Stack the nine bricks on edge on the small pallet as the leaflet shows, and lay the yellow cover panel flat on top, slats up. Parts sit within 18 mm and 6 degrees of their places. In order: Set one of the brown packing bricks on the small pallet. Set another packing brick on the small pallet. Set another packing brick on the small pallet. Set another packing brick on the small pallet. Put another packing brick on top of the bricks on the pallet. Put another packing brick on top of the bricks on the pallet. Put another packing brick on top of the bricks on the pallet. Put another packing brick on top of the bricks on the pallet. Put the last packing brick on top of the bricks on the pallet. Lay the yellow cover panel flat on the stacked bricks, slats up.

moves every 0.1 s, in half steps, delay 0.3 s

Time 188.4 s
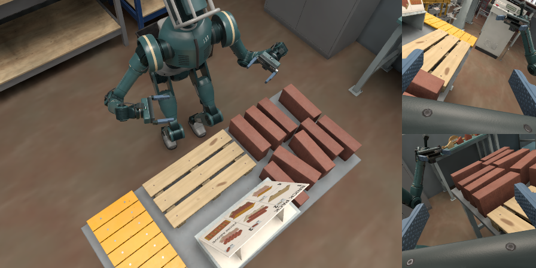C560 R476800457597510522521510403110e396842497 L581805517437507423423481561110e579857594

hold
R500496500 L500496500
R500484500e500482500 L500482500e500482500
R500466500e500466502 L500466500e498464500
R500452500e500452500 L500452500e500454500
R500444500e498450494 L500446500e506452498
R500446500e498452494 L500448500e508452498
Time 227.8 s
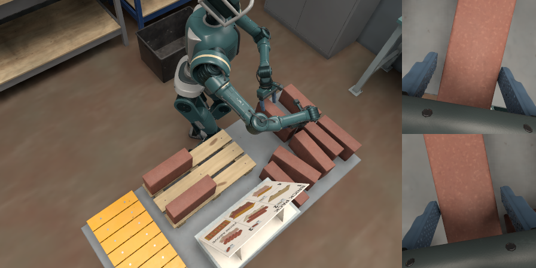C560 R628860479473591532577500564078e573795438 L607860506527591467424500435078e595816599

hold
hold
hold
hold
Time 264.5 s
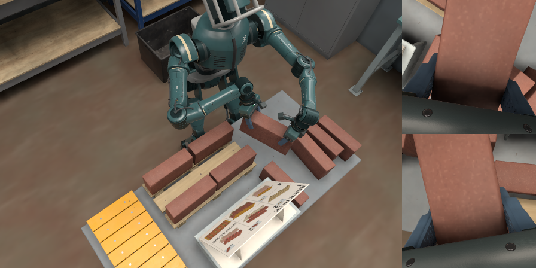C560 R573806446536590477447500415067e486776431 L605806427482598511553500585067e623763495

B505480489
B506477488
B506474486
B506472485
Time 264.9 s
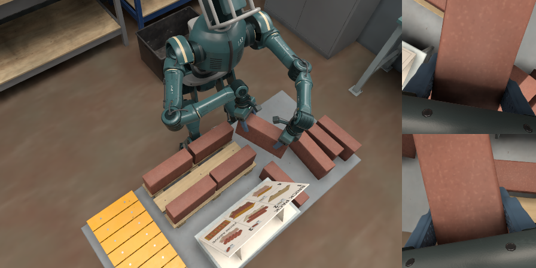C560 R566806440536590476445500417067e478776428 L596806420482598512555500584067e616763488

B507469483
B508467482
B508465481
B508463480
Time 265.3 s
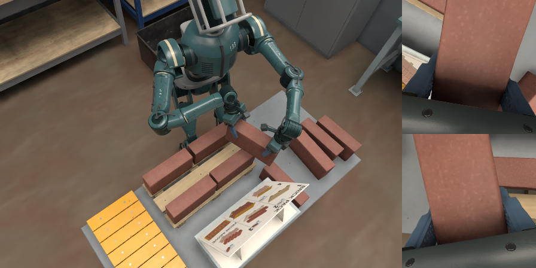C560 R554806432535590475442500419067e468776424 L584806411483598512558500582067e608763480

B509461479
B509460479
B509460479
B509460478
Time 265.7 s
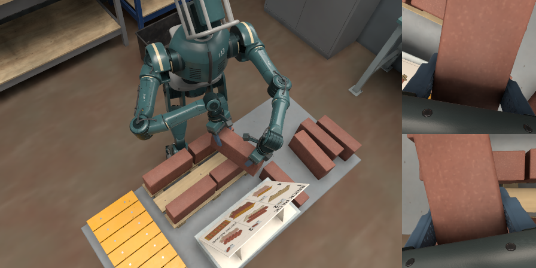C560 R536806421533590473437500422067e450776417 L564806398484598513562500578067e593763466

B509460478
B509460478
B509460479
B509461479
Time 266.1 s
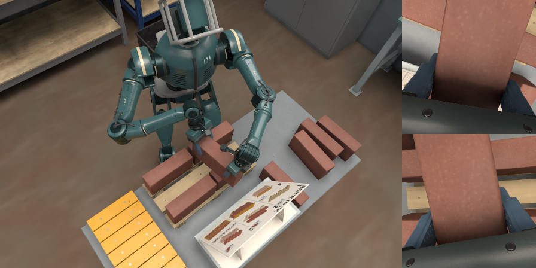C560 R514806409532590471433500426067e429776411 L542806385484598514567500574067e574763451

B509463480
B508465481
B507466482
B507468483
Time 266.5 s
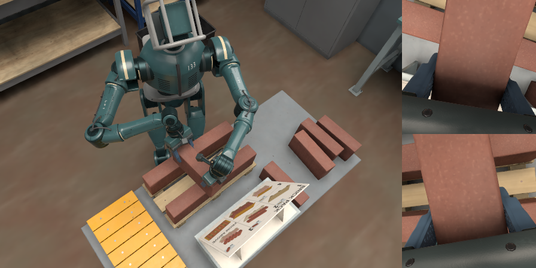C560 R490806398530590469428500431067e403776406 L516806372486598516572500569067e551763434

B507471485
B506474486
B505477488
B505481489
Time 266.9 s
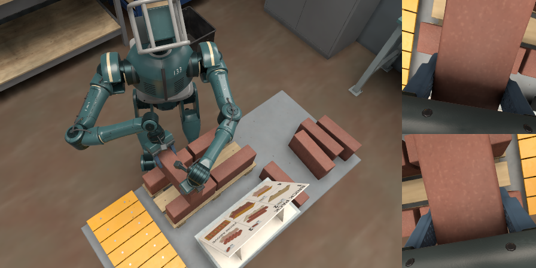C560 R472806391528590467424500435067e385776403 L497806364486598516576500566067e535763424

B504484491
B503487493
B502491495
B501495497
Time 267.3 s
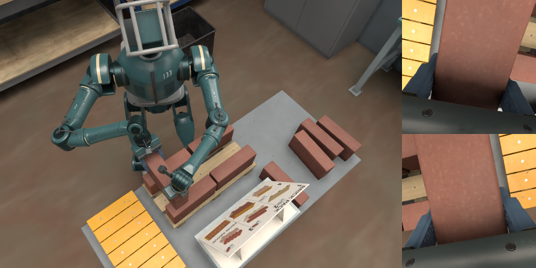C560 R461806387527590466422500437067e374776402 L484806359487598517578500563067e524763418

hold
hold
hold
hold
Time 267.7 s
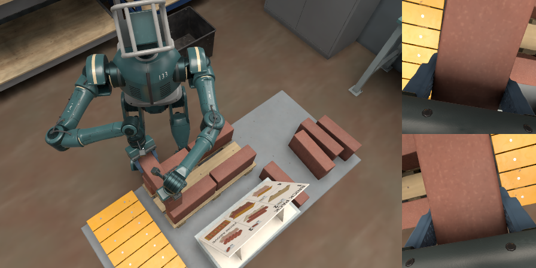C560 R457806386526590466422500438067e371776402 L480806358487598517578500562067e521763416

hold
R508504506 L512502504500498500500
R518524505500496500500 L522522505500496500500
R518540505 L522538505
R510540504 L514538503
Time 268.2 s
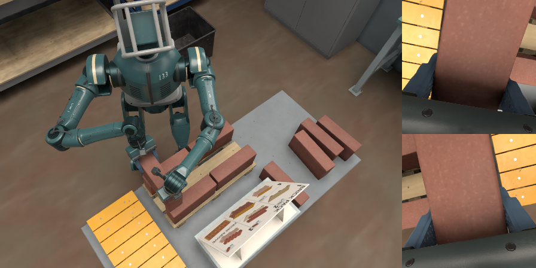C560 R458806386526590466422500438067e371776402 L481806358487598517578500562067e522764416

R502532506 L504528504
R500520506 L500518504
R500512506 L500508502498500500500
R500508506 L500506502
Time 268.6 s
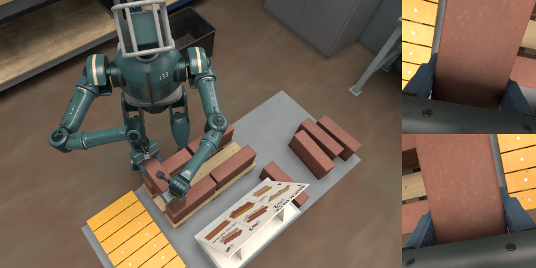C560 R461815386527590467423500437067e372781402 L484816358487598517577500564067e525768417

R498500506
L500494502
hold
hold
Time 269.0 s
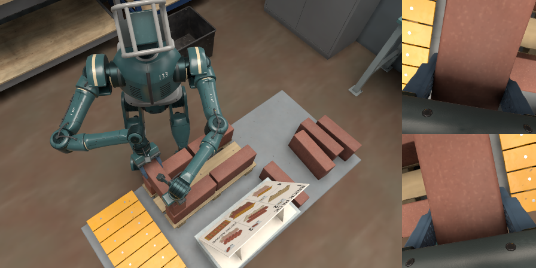C560 R461821386527590466422500437067e372784403 L484821358487598517577499563067e525771417

R500504504500500502511 L500504504498500502511
hold
R498506504500500502500 L500506504500498500500
R498506500
R498492500 L500492500
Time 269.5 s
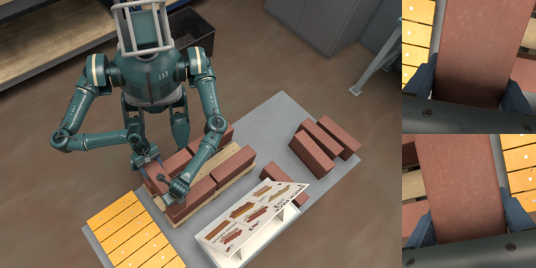C560 R461821386528590466423500437069e372784403 L484821358487598516577500563072e525771417

R500468500 L502468500
R500446500 L502446500
R500434500 L500432500
R500436500 L498434500
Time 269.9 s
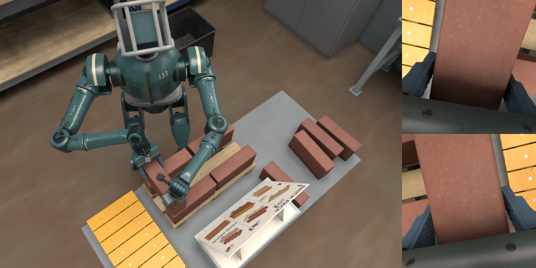C560 R461821387527590466423500437078e372784403 L484821359487598516577500564078e525771417

R500448500 L500446500
R500466500 L500466500
R500484500 L500484500
L500496500500502500500
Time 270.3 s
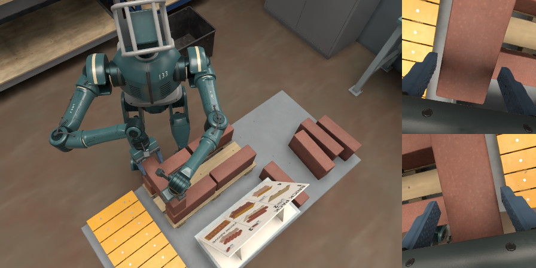C560 R461808387527590466423500437078e373778402 L484809359487598516577500564078e524765417

L500500500
hold
B500501501
B500504505
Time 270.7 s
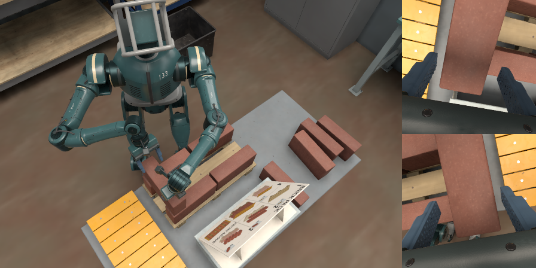C560 R461804387527590466423500437078e374775401 L484804359487598516577500564078e524762417

R500500500 B500509511
B500514516
B500519521
B500523527
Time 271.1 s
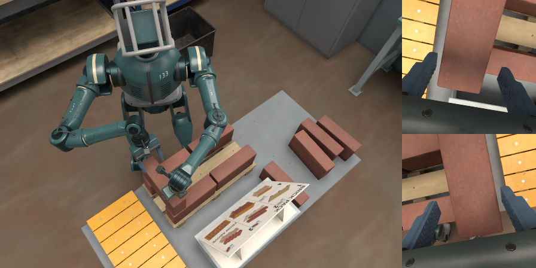C560 R463804387527590467423500436078e375775401 L486804359487598516577500564078e525762417

B500526532
B500529535
B500532538
B500535542
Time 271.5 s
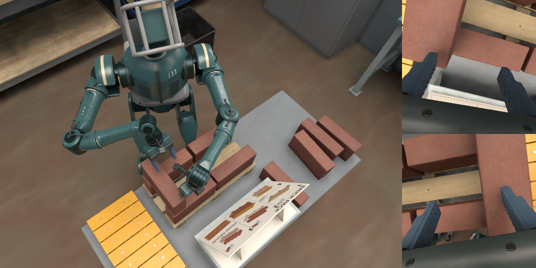C560 R481804390530590469429500430078e393775397 L507804364486598515571500570078e541762426

B499537544
B499539545
B499539546
B500539547
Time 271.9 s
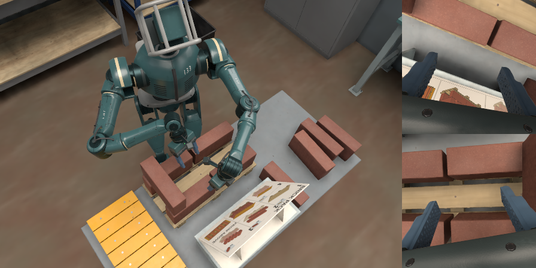C560 R508804397533590473437500422078e420775393 L536804375484598513563500578078e563762440

B500538546
B500537545
B499536543
B499534540
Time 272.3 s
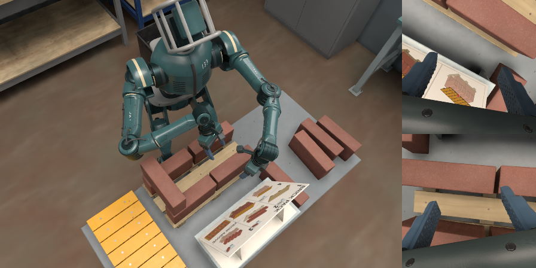C560 R533804407536590477447500415078e443775393 L564804388482598511553500585078e580762454

B500531536
B500527532
B500523528
B500520524
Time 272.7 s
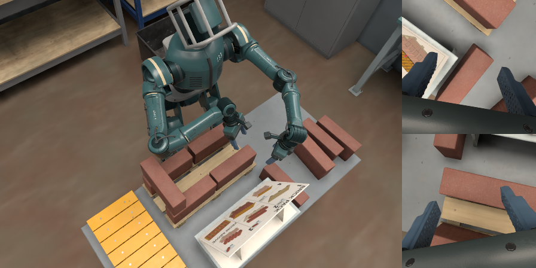C560 R560804423539590482459499409078e476775397 L594804408481598509541500591078e603762478

B500516519
B500511513
B500506507
hold
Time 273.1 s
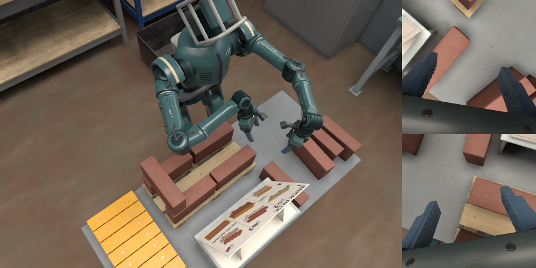C560 R573804431540590485465500406078e489775400 L607804419480598507535500594078e611762488

hold
hold
hold
hold
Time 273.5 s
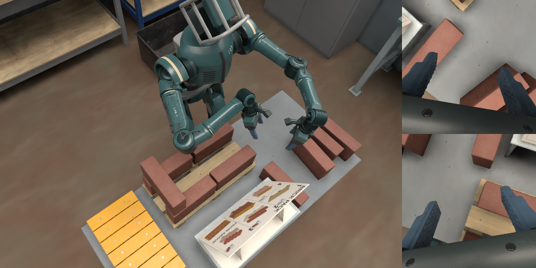C560 R576804434540590485467500406078e495775401 L611804422480598507533500594078e614762493

R515500487500508502500 L493500530500508500500
R529500471502518502500 L486500560500518502500
R541500462502524502500 L499500568500524502500e550502554
R548498456500528502500 L516500557502528502500e534490545
R552498452500530502500 L530500545502530502500e525488535
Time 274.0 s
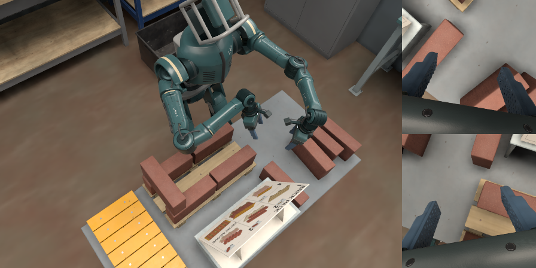C560 R577804433540590485465500406078e495775401 L610804424481598507535500594078e616763494

R554500452502530502500 L544502542502530504500e519486527
R556506454502530502500 L561506536502532502500e513484521
R554512456502532502500 L573512531502532502500
R552522460500530502500 L577524527502530502500
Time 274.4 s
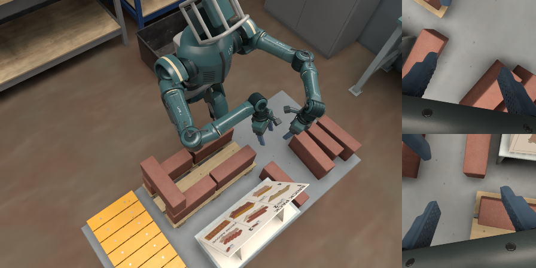C560 R588804423533592478445500416078e505773405 L613804437481597512555500584078e626762506

R547540462500526500500 L577542527502526502500
R539560469502518500500 L563560532502520500500
R527574475502512500500 L547574538502512500500
R517584483502506502500 L530584547
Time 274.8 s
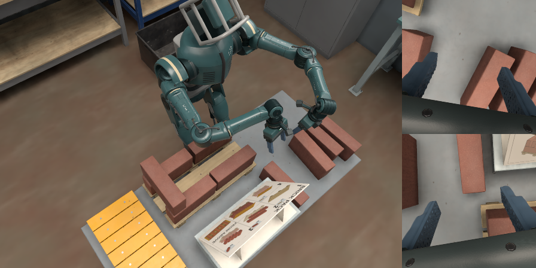C560 R598806415527593473430499429078e513773409 L626807443482597517570500571078e627761508

R510590490 L520588551502502502500
R504588496502500500500 L512588552502500502500
R500582500502500500500 L506582552
R498566500502500502500 L504566550502500500500
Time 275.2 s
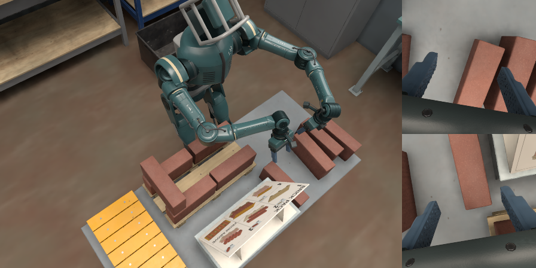C560 R604823409522593472423499436078e518781413 L637824453483597520577500564078e632770516

R498550502502500502500 L504548546502500502500
R498526502504500502500 L505526540
R500510502 L503508534502500502500
R500500504502498500500 L503500528
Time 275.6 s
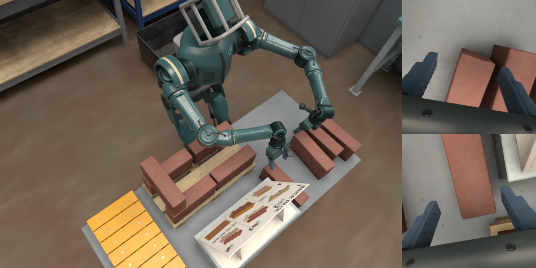C560 R604839409521594473423499436078e518787415 L639840463482596522577500564078e635777525

R500500502502498502500 L501498522502500502500
R498500500504500502500 L501500514
L500500508502500502500
hold
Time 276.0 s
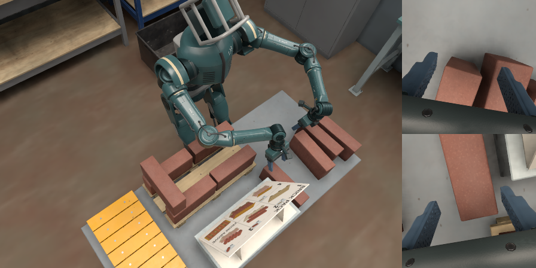C560 R604841409521595475423500436078e518788415 L640842469481596522577500563078e636777530

hold
hold
hold
hold
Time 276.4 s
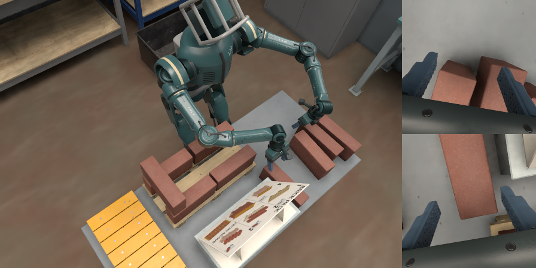C560 R604842409520595477423500436078e518788415 L640842472480595523577500564078e636777532

L500500498
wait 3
R502530492
R503562484500498502500
R503572486
R502560492
R502554498
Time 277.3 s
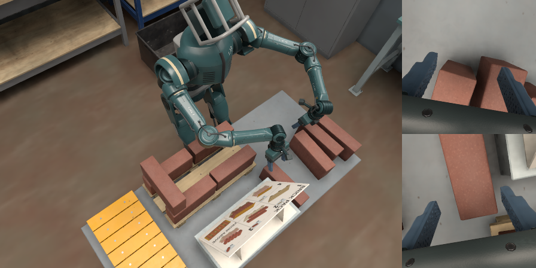C560 R604846408520595477423500436078e518790416 L640842471480595523577500564078e636777531

R500552498
R500550498
R500546500
R500528502
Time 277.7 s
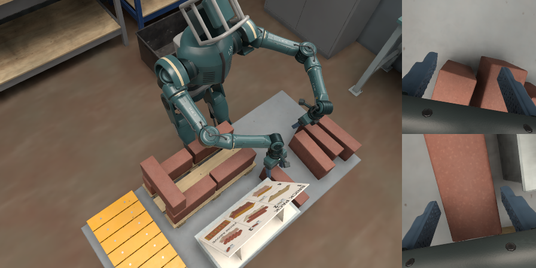C560 R604857407519595477424499435078e519794419 L640842471480595523577500564078e636777531

hold
hold
R500500500500500498460
R500500500500500498460
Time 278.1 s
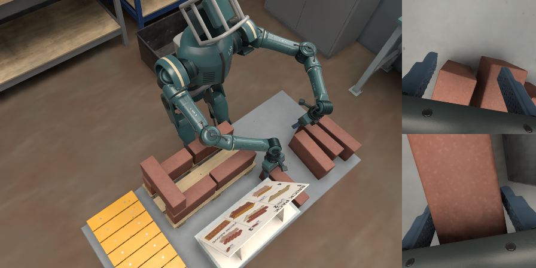C560 R604866407519595477424499435078e520798421 L640842471480595523577500564078e636777531

R500500498500500500460
R500500500500500500460
R500500498500500500490
R500500498500500500490
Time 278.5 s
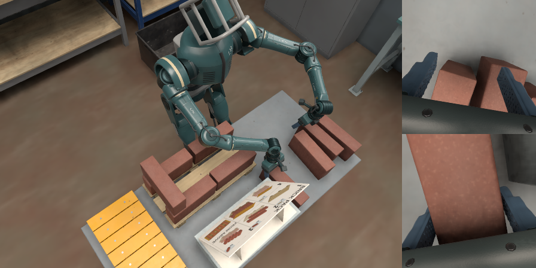C560 R604866407520595477424500435069e520798421 L640842471480595523577500564078e636777531

R502500500500500500490
R506494502500504500500
R514490509500510500500
R527488517500520500500
R539488523500528500500
R545488528498532500500 L500500500
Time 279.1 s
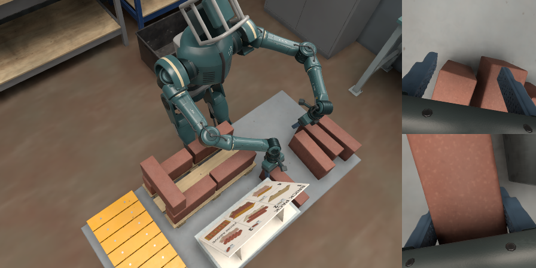C560 R604866407520595477424500435067e520798421 L640842471480595524577500564078e636777531

R541488532498530500500
R535488537498528500500
R526488545498524500500
R516488557500520500500
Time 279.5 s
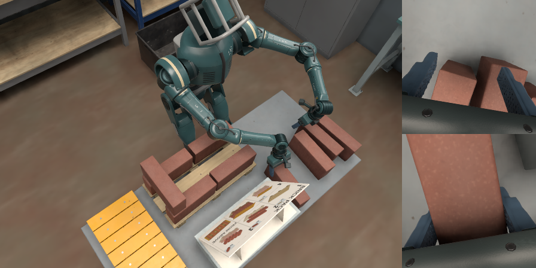C560 R612866413514595473412500453067e532796433 L640842471480595524577500564078e636777531

R506488566500516500500
R493488572
R479488575500496500500
R467488573500490500500
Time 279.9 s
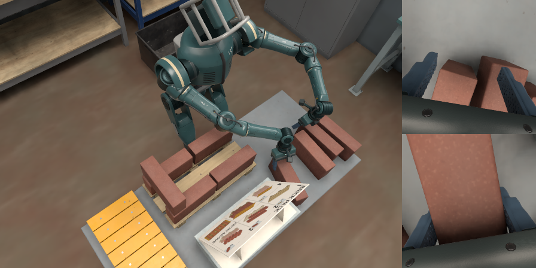C560 R616866420510595471406500466067e537795440 L640842471480595524577500564078e636777531

R463490571500490500500 L494498498
R461490569502490500500 L477498479500504500500
R459490575502490502500 L458498454500508500500
R459490579502492502500 L438498434500512498500
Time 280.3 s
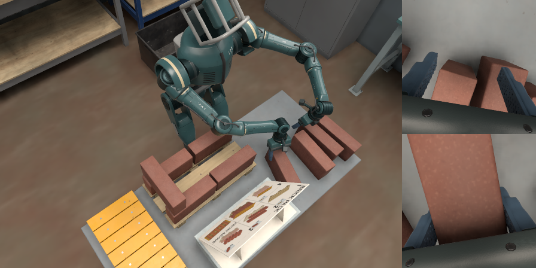C560 R611866433511595471406500465066e533798437 L640842471480595524577500564078e636777531

R459490577502492502500 L431498423500512498500
R459490569502492502500 L427498419500514500500
R459490569504492502500 L425498417500514500500
R459492569504492502500 L425498419500514500500
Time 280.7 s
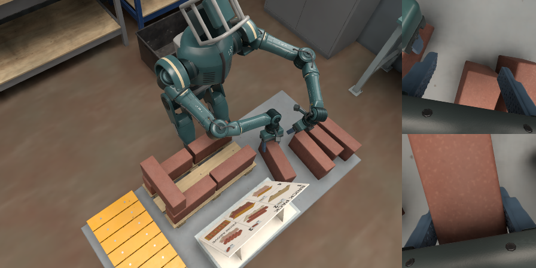C560 R603866446512595470408500461067e529802433 L630842460482595525581500559078e634778523

R459492569504492502500 L429500421500514500500
R462492567 L442500436498510500500
R464492563504494502500 L456500452498508498500
R470492553 L477498475
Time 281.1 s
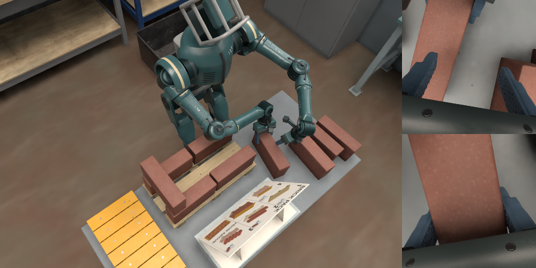C560 R596866458514595471410500457067e526804432 L615842443484595528586500550078e624779505

R476492541
R487492526504496502500
hold
R496492512
